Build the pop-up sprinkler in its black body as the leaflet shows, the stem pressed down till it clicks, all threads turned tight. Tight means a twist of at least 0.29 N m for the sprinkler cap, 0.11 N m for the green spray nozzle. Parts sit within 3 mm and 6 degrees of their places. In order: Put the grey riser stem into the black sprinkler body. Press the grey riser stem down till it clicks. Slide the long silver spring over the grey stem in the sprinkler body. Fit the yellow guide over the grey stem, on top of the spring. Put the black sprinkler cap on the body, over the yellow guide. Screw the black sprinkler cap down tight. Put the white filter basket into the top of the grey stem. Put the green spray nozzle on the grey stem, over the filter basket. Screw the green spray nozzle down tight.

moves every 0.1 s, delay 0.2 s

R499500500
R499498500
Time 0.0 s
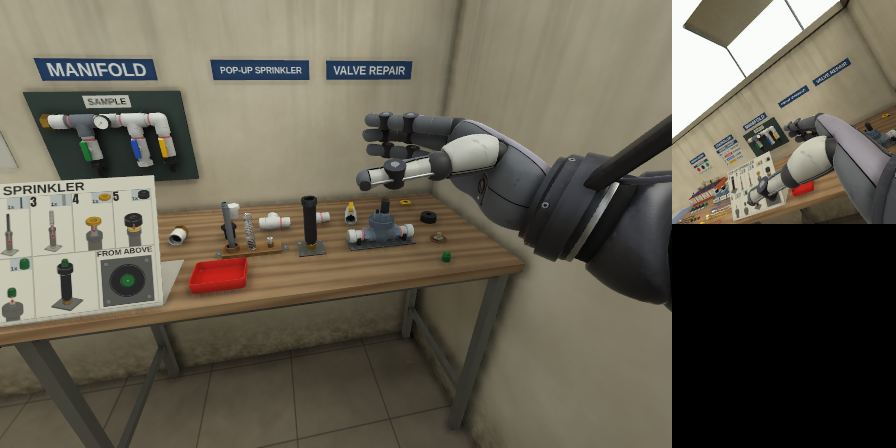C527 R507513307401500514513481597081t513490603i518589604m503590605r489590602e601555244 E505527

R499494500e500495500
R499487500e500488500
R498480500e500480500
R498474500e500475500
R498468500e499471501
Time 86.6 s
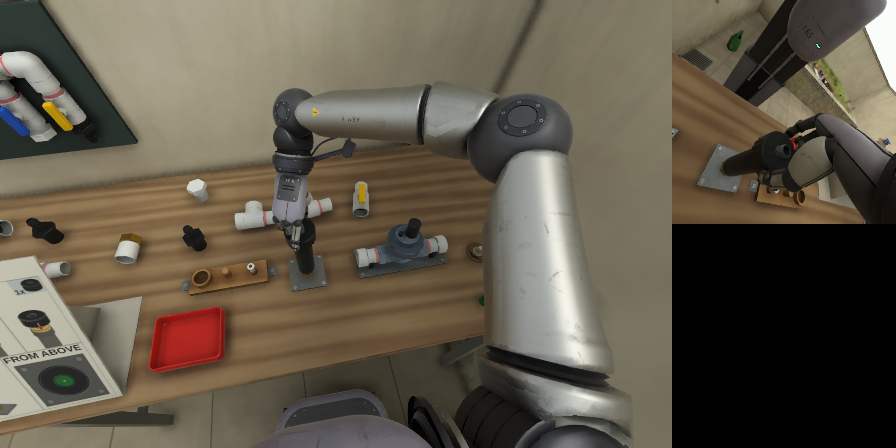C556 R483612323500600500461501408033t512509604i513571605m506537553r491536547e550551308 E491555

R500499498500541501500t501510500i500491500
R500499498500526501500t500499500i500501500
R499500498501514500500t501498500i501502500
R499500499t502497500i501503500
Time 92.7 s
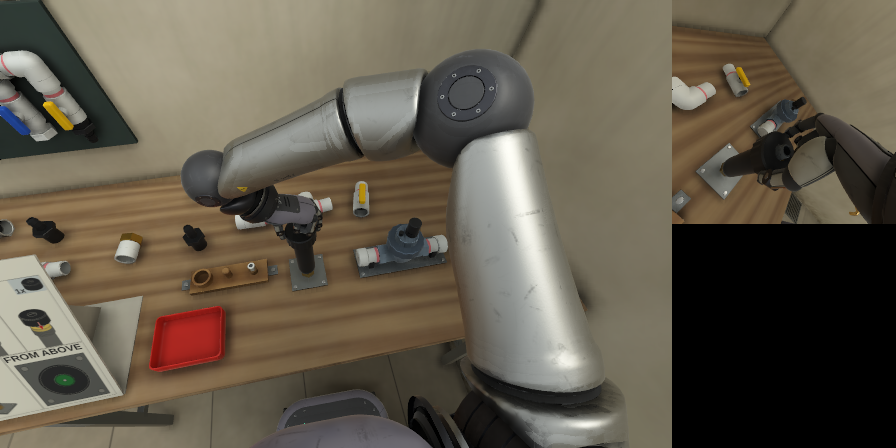C556 R484612323500600500600500505034t513508605i514571606m506538553r491536547e525539303 E491555

R500500499500571500500
R500500499500571500500
R500500499500572500500
R500500499500572500500t500530493e542512509
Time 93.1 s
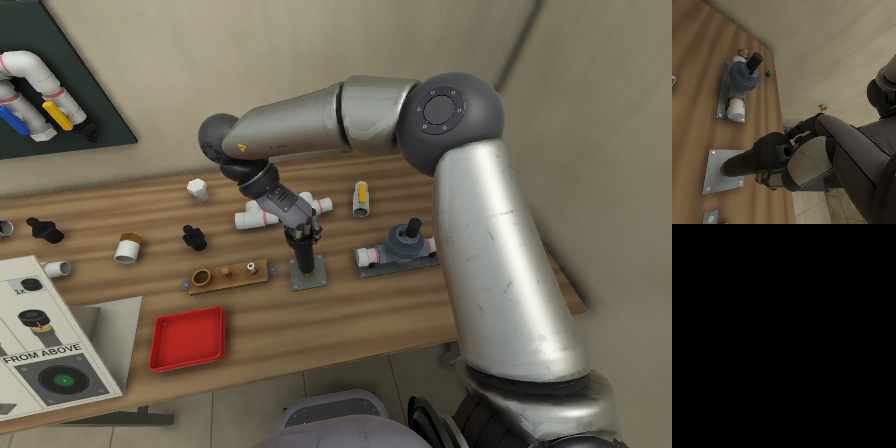C556 R484612323500600501574501433034t515508605i511570605m506538553r491536547e527544306 E491555

R500500499500572500500e555520510
R500500499499564501500e557525509
R500500499499554501500e552521504
R499499499499546500500
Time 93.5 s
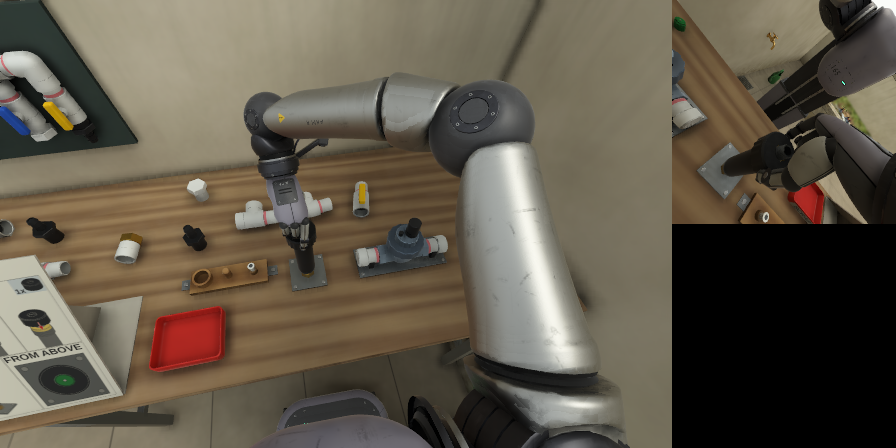C556 R484612323500600501506501400034t514508604i511570605m506538553r491536547e541549309 E491555

R499499499500541500500
R499499499500539500500e534502493
R499499499500539500500e534503492
R499499499500539500500
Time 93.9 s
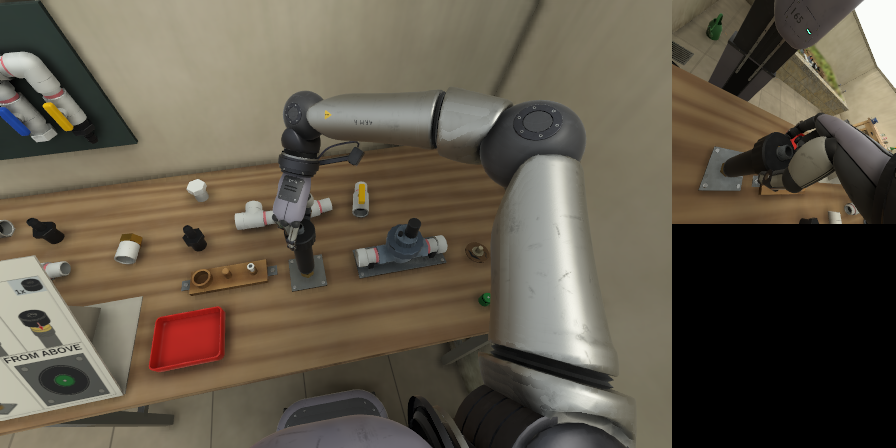C556 R484613322500600500456500410034t511508604i512571605m506538553r491536547e553551308 E491555

R498499500500538501500
R498499500500530501500t511530494i502471494
hold
Rt516530495
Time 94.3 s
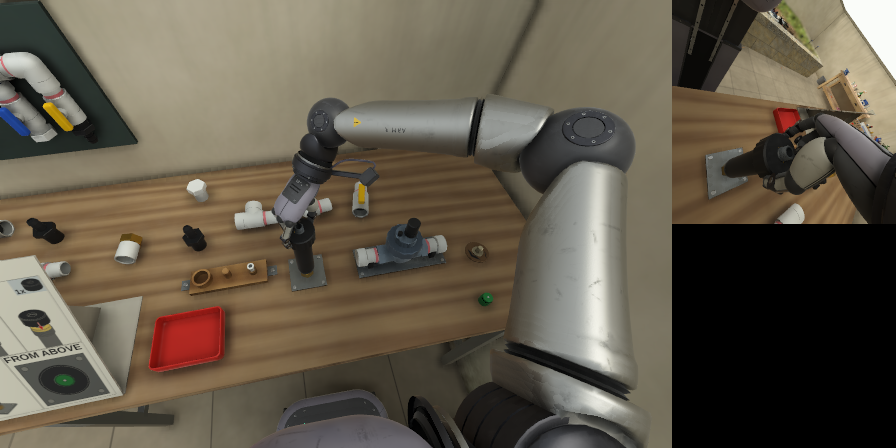C556 R484613322500600500425500434033t503509603i515570605m506538553r491536547e562551305 E491555

hold
Rt518531494
R499499499501502499500
Rt519531493i498471493
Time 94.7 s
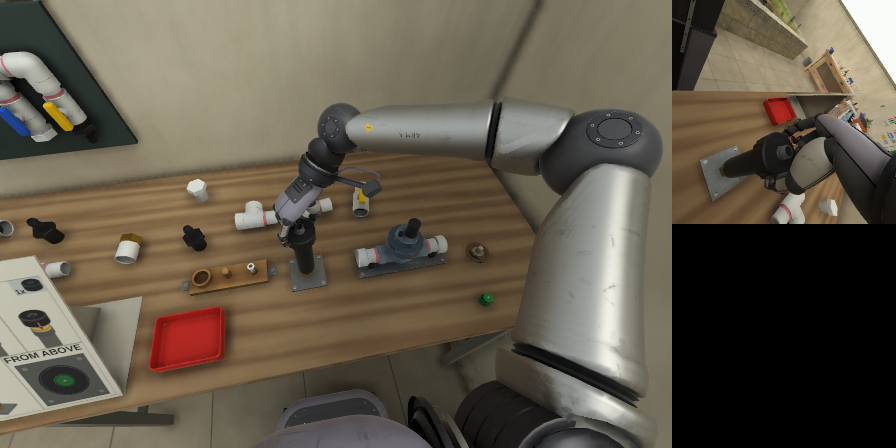C556 R483613322499600500418499442032t503509603i517570606m506538553r491536547e564551304 E491555

Rt520531493
Rt516527495i499473494
Rt507511500i499489499
Rt499500500i502500500
Rt499498500i501502500
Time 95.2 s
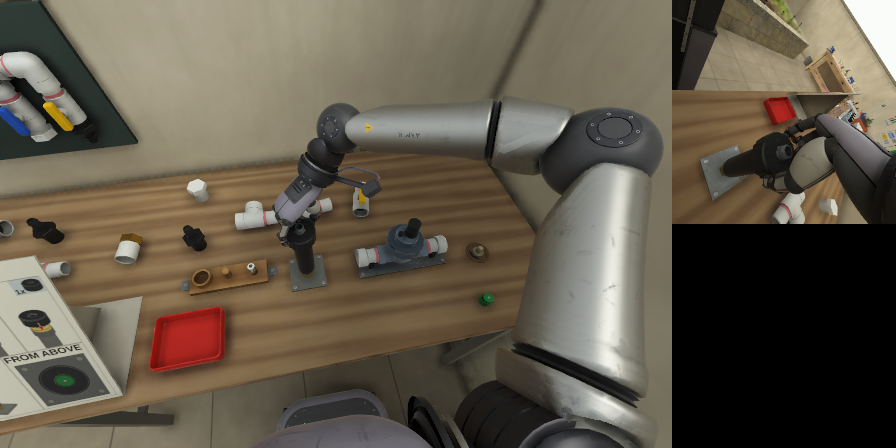C556 R483613322500600500418500442033t505508604i516570606m506538553r491536547e564550304 E491555

Rt500498499i501503500
Rt500497499i500504500
Rt504489500i499510500m500499504r500499503
Rt506491501i497508500m500498506r500498505
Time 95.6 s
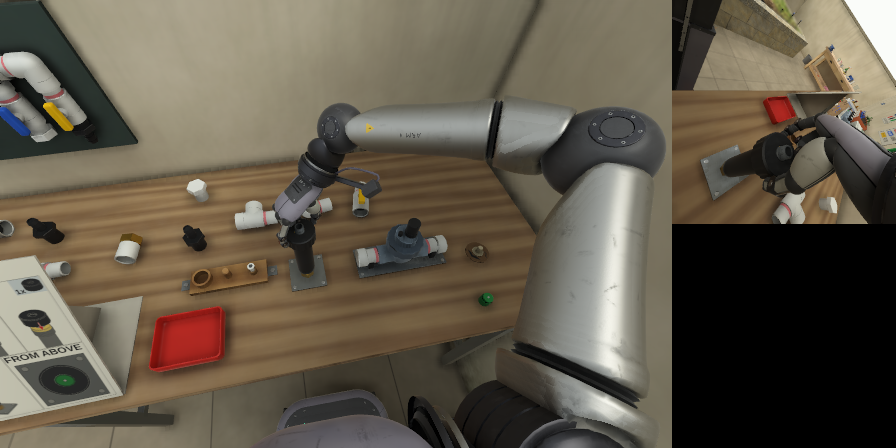C556 R483612322500600500417500444038t504506603i517574606m506538553r491536547e564550304 E491555

Rt507495501i497503500m500498506r500498506
Ri497499500m500500505r500499505
R499500499500499500500t503501501m500501504
R499498499500491500500r500500502
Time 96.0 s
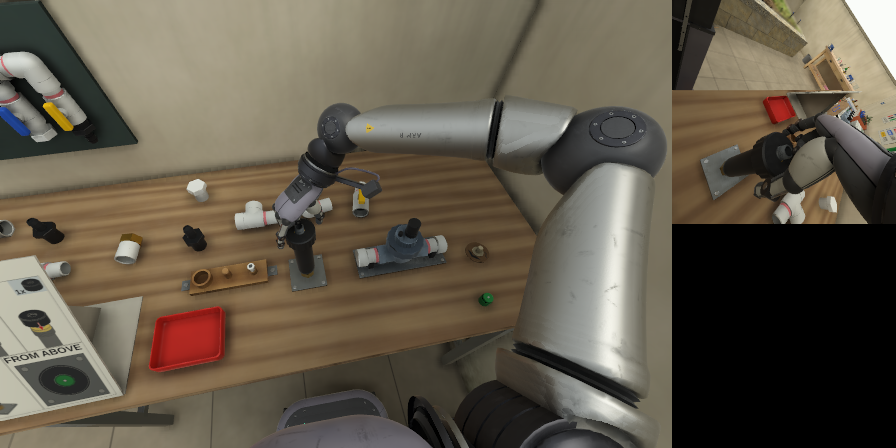C556 R483612322500600500417500444048t511498604i514581606m506536559r491534553e564550304 E491555

R499496499500479500500
R499494500500461500500
R499494499500446499500
R498493499500435499500
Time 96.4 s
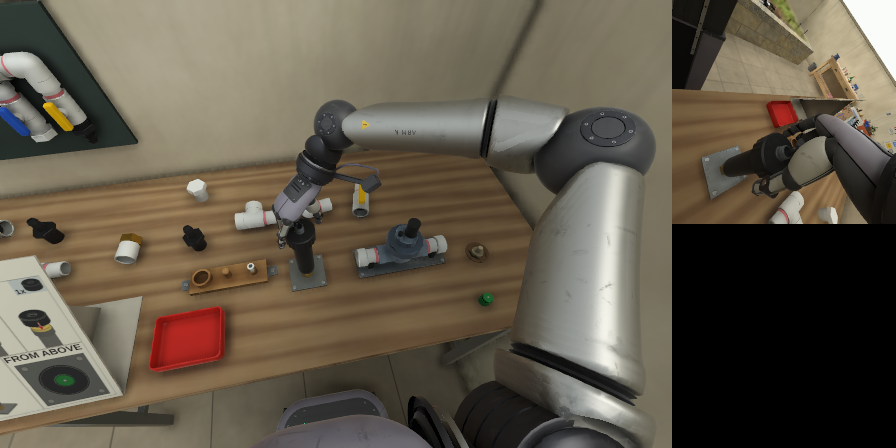C556 R483612322500600501429500429048t512498605i513580606m506537562r491534555e560552306 E491555

R498493499500430499500
R498493499499429500500
R499493498499428500500
R499492498499428499500
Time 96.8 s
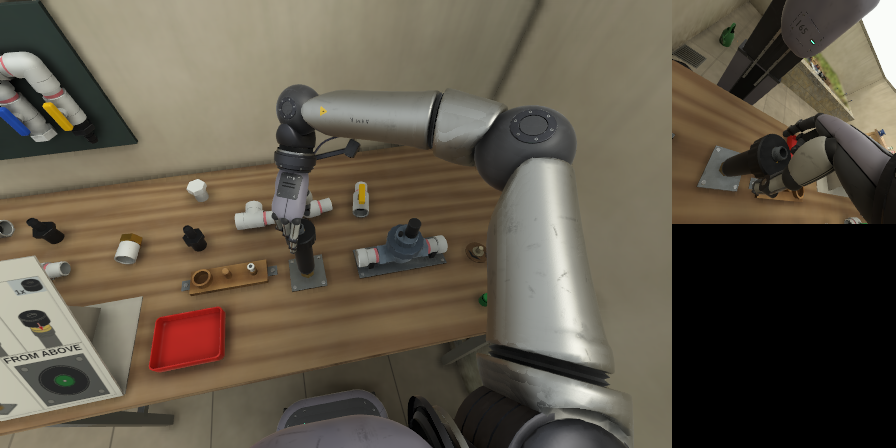C556 R484610323500600501494501400048t512498605i513580606m506537562r491534555e545554310 E491555

R499492498500428499500e458480492
R499492499500428499500e460462483
R499492499500428499500e464449474
R500492499500428499500e473449471
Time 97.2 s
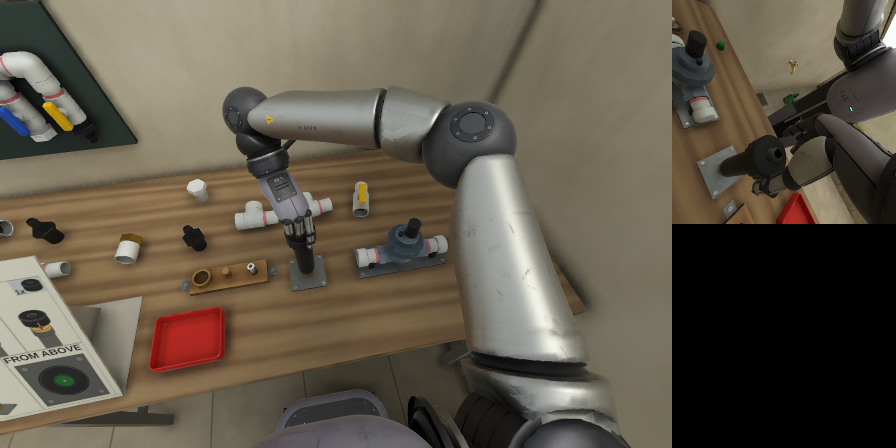C556 R483608322499600501566501425048t512498605i513580606m506537562r491534555e531549308 E491555

R501492499500428499500e485454472
R502492499500436498500e497465478
R501493499500446498500
R500495499500464499500
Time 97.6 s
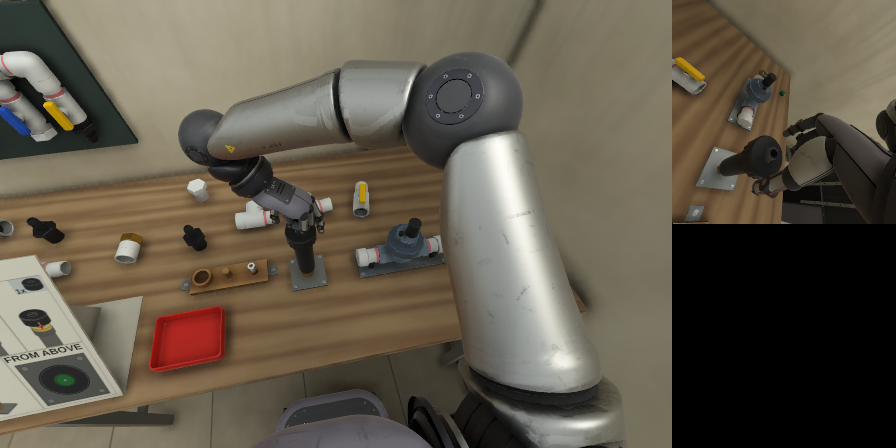C556 R483605323499600501600501493048t512498605i513580606m506537562r491534555e525535300 E491555

hold
R499498499500492500500
R499499499500497500500
R500499499
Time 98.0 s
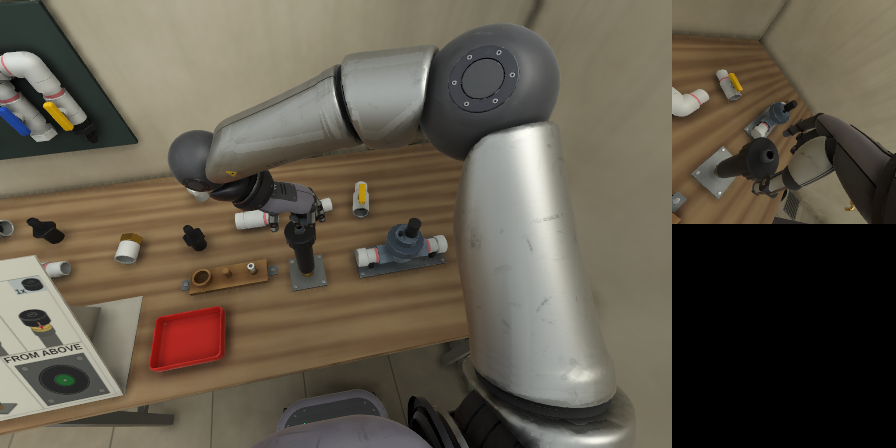C556 R483604323500600501597500524048t512498605i513580606m506537562r491534555e526531298 E491555

hold
R500499500t501501500i500499500
R495492502502497501500t501504501i500495501
R489484506504493503500t501500500i500499500
R478482507508488506500t500503500i500497500
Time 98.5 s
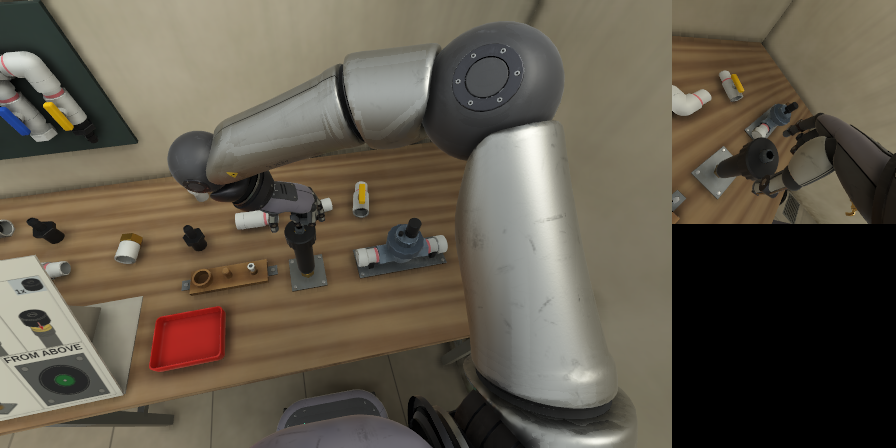C556 R483604323500600501597500525047t512499605i513580606m506537562r491534555e526531298 E491555

R468487506511484508500t500501499i500499499
R462499501512482509500t500502499i500498499
R461512496513480510500t500503500i500497500
R466525491513480510500t500504500i500495500
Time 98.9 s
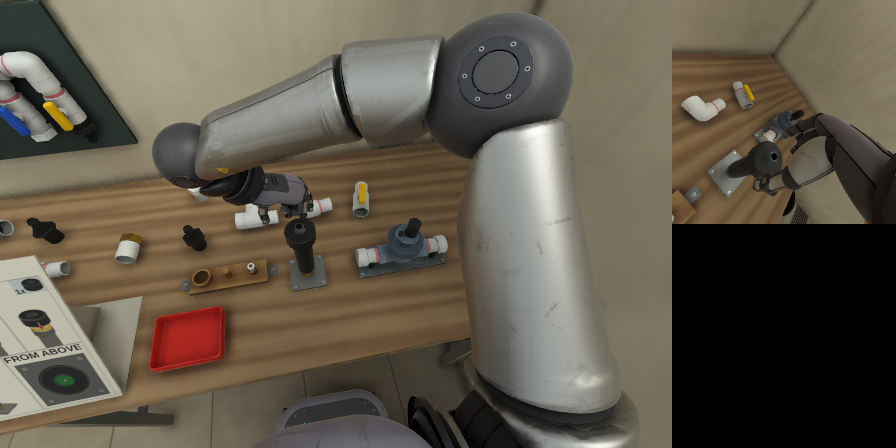C556 R476600325493599509593503537042t513502605i513576606m506537562r491534555e524529296 E491555

R471533489514479510500t500505500i500494500
R478539487514479511500
R483542486513479511500t500503500i500495500
R488545486513479511500t500504500i500496500
